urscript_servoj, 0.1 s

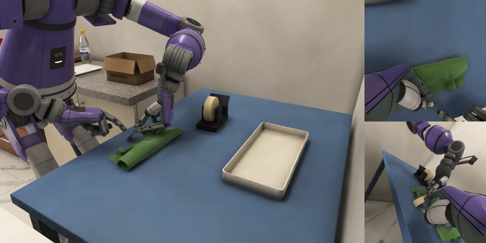R joints 8 55 -34 140 17 -31 12, 288 -69 24, 22 27 -94, 60 72 35, 0, tips 33 78 94, 29 111 121, 5 40 64, -10 38 59. L joints 88 39 -83 108 83 -74 87, 352 15 47, -71 -44 -55, -58 -6 81, 0, tips 13 -43 125, 24 -49 125, 6 -52 126, -10 -43 56. Torso joints 413. Base. Camera 848 -525 396, -49 76 -42, 84 54 0
servoj([0.1397, 0.9603, -0.5958, 2.4518, 0.2897, -0.5461, 0.2145]) # right
rq_move(255) # right
set_thumb([0.033, 0.078, 0.094]) # right
set_index([0.029, 0.111, 0.121]) # right
set_middle([0.005, 0.040, 0.064]) # right
set_ring([-0.010, 0.038, 0.059]) # right
servoj([1.5337, 0.6755, -1.4538, 1.8909, 1.4568, -1.2843, 1.5245]) # left
rq_move(255) # left
set_thumb([0.013, -0.043, 0.125]) # left
set_index([0.024, -0.049, 0.125]) # left
set_middle([0.006, -0.052, 0.126]) # left
set_ring([-0.010, -0.043, 0.056]) # left
set_torso([0.413])
set_base([0.000, 0.000, 0.0000])

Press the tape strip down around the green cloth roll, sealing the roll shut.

servoj([0.1617, 0.9074, -0.6307, 2.4219, 0.2676, -0.5667, 0.1908]) # right
set_thumb([0.034, 0.078, 0.095]) # right
set_index([0.029, 0.110, 0.121]) # right
set_ring([-0.010, 0.038, 0.058]) # right
servoj([1.5262, 0.6903, -1.4672, 1.9422, 1.3771, -1.2598, 1.5647]) # left
set_thumb([0.016, -0.059, 0.119]) # left
set_index([0.021, -0.042, 0.122]) # left
set_middle([0.005, -0.044, 0.121]) # left
set_base([0.000, 0.000, -0.0001])
